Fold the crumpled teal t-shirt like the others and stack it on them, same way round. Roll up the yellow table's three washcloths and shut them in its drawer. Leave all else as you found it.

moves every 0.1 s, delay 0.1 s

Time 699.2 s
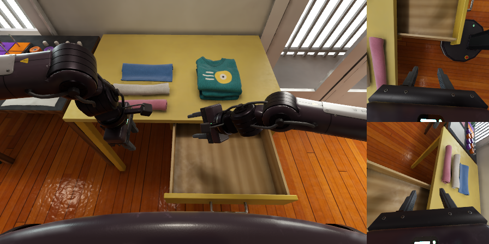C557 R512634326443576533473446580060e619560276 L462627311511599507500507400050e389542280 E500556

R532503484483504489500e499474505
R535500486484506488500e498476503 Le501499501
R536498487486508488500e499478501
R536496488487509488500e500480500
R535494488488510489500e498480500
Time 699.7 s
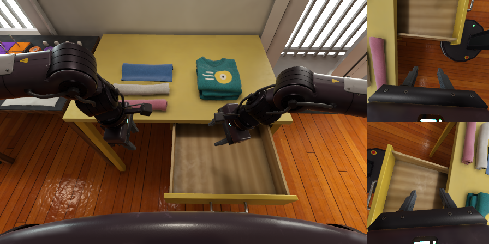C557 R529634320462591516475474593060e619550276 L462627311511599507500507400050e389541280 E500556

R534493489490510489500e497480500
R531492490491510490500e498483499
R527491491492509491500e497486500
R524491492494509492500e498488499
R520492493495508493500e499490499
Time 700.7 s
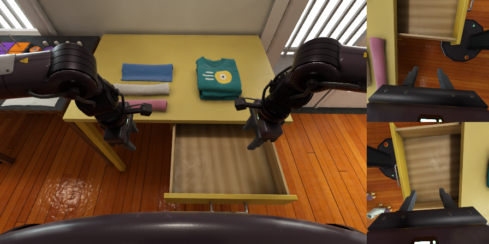C557 R554627313489599500501500600060e619537272 L462627311511599507500507400050e389541280 E500556

hold
R499499499500500500500
hold
B502502500
B508507500
R499500500 B517516499
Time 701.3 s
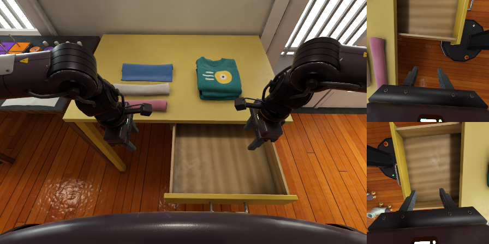C556 R553627313489599500501500600060e618537274 L462627312511599507500507400050e388542281 E500556

B527525499
B535532499
B540538499
B543541498
B545542498
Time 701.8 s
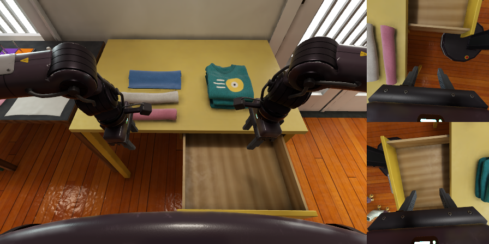C557 R553627313489599500501500600060e618536274 L462628312511599507500507400050e388542280 E500556

B544541498
B541538498
B536533499
B529527499
B521520499
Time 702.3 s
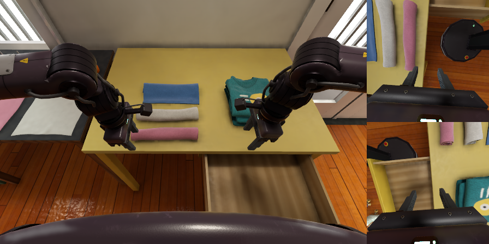C557 R554627312490599500501500600060e620536272 L463627311511599507500507400050e389541279 E500556

B512511499
hold
hold
hold
hold
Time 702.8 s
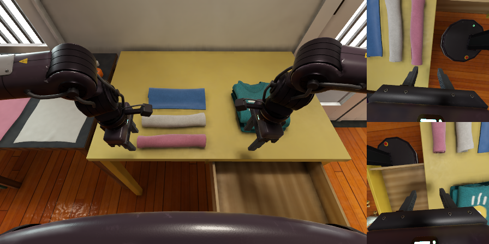C556 R554627312489599500501500600060e619537273 L463627311511599507499507400050e388541280 E500556

hold
hold
hold
hold
hold
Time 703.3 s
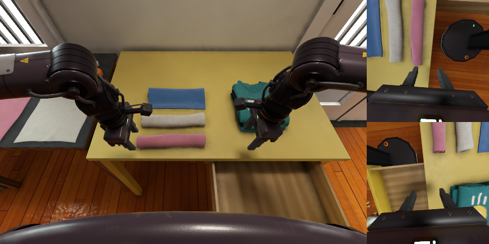C557 R554627313490599500501500600060e619536272 L463627311511599507500507400050e389541280 E500556

hold
R485506504500500500504 L499506504499500500506
R470512508500500500508 L498512509498500500513
R465514511 L497514512498500500500
R465513511500499500512 L497513512498499500519
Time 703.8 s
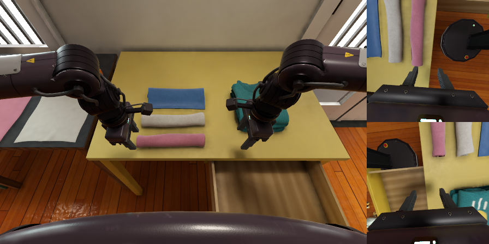C556 R547630315489599500501500600060e614537279 L462630314511599505500505400050e389543282 E500556

R465512509 L498513510498499500500
R466512508501500500504e469503526 L499513509498500500516
R467513508e468504524 L498513509498500500500
R467514509e468508522 L499514510498500500500
R471518510e470511519 L504518511
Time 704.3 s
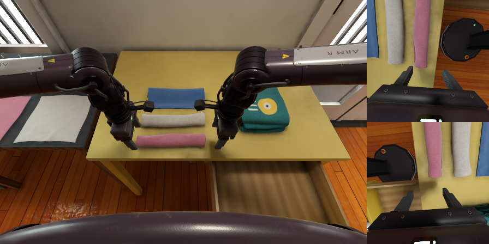C557 R526638321490600500500500600076e594539297 L461638320511599501500501400076e394546286 E500556

R476522510500499501504 L509522510500500500504
R478524510 L512523510
R480522508 L511521509
R488513504 L507513505
hold
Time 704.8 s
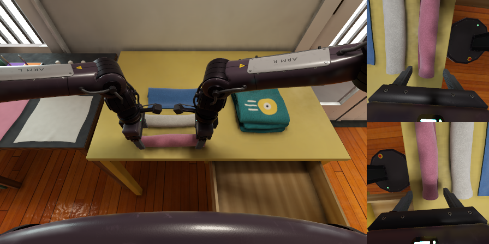C557 R513650326489599499499501600080e582547303 L465651326510599499500499400080e400552291 E500556

R501499499
hold
hold
hold
hold
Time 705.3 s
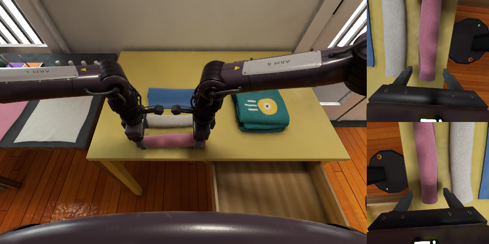C557 R513651326489599500499500600080e582547303 L466651326511599500500500400080e400552292 E500556

R502500499
hold
R501499499
R500499499
hold
R500506499499500500496 L500506499499500500496
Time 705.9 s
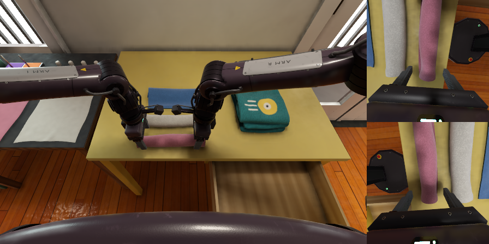C557 R514651327489599500499500600080e582547303 L466651326511599500500500400080e400552291 E500556

R500517500496501499500 L501518500496500500500
R500523500496501499494 L501524500495500500494e513511509
R500522500498500500500 L500522500e511508508
R500514499 L500514499e506506504
R500505498
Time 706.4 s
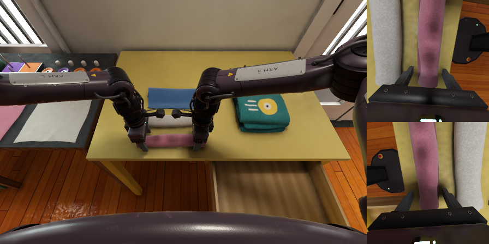C557 R513660327490599495500505600074e579553304 L466661326511599494500494400074e404556294 E500556

L501500498
hold
R501499500500500500493 L500499499500500501493
hold
hold
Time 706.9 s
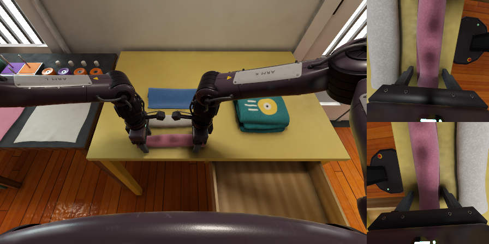C557 R513661327490599495500505600074e579553304 L466661326510599495500495400074e404556294 E500556

hold
hold
hold
R501499500500500500493 L500499500500500500493
hold
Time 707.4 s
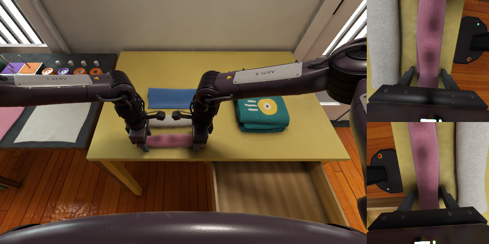C557 R513661327490599495500505600060e578553304 L466661326510599495500495400061e405556294 E500556

hold
hold
R500499499500500500492 L501499499501500500492
R500499499501500500500
R500498499501500500490 L500498499501500500490
R501498499501500500490 L500498499501500500490
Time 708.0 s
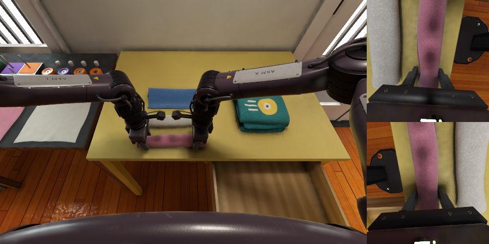C557 R513661327490599495500505600052e578553304 L466661327510599495500495400052e404556294 E500556

R501498499502500500490 L500498499502499500490
R500498499502500500490 L500497499502499500490
R500498499502500500490 L500497499502500500490
R500497499502500500500 L501498499502500500500
R501498499502500500500 L501498499502500500500
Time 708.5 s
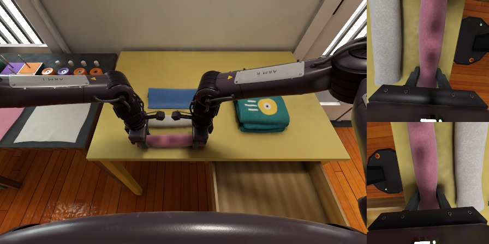C557 R513660327490600498500502600041e579552304 L466660327510599499501499400042e403556293 E500556

R501499499501500500494 L501498499501500500490
L500499499
R500499499500500500490 L500500499500500500490
R500499499500500500490 L500500499500500500490
L500499499500500500494
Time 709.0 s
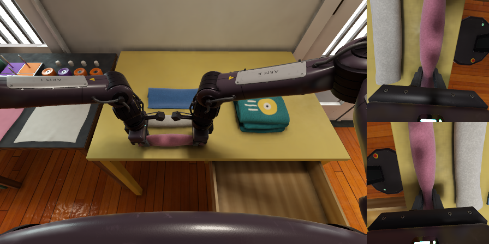C557 R513660327490600500500500600018e580552304 L466660327510599500501500400023e402555293 E500556

hold
hold
R501499499500500500491 L500500499500500500491
R501499499500500500491
hold
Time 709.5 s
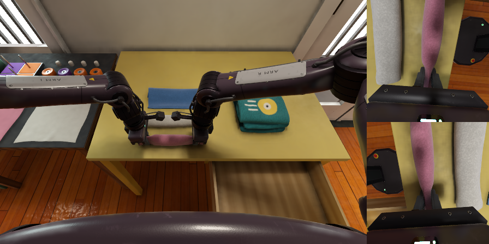C557 R513660327490600500500500600014e580552304 L466660327511599500501500400015e402555293 E500556

L500499499
R501499499 L500499499500500501495
hold
hold
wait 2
R500493499 L500494499500501500500
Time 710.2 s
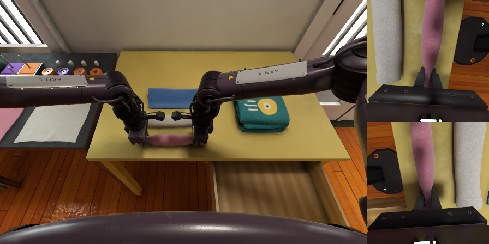C557 R513659327490600500500500600014e580552304 L466659327510599500501500400015e402555293 E500556

R501487499501500501500 L500488499
R501486499e501489499 L501486499
R502486499e501490499 L502485499
R506483499 L506483499
R511481498 L511481498
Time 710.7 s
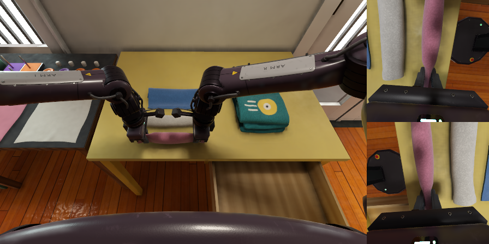C557 R514653327489599500500499600014e583547303 L466653327510599500500500400015e402552292 E500556

R514479498 L514479498
R516481498 L516480498
R520486498 L520486497
R524492497 L524492498
R527494498 L526494498e520497512
